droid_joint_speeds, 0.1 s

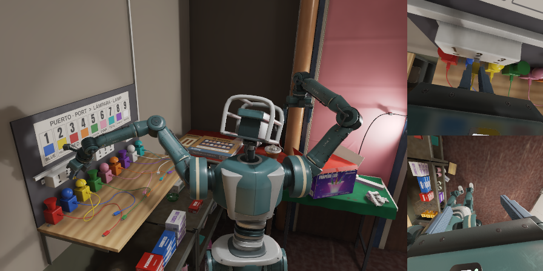R joints 2 143 34 90 -31 111 -152, 303 -285 415, 0 0 -100, 0 -100 0, 110. L joints 131 30 82 87 -95 -57 -59, 174 791 198, 21 55 -81, 93 -36 1, 16. Torso joints 496. Base. Camera -990 238 827, 94 -4 -35, -5 -100 0

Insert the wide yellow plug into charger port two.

[-0.01, 0.02, 0.01, 0.00, 0.01, 0.00, 0.01, 0.00, -0.03, 0.09, 0.03, -0.15, 0.00, 0.00, 0.07, 1.00, 0.000, 0.000, 0.000, 0.00]
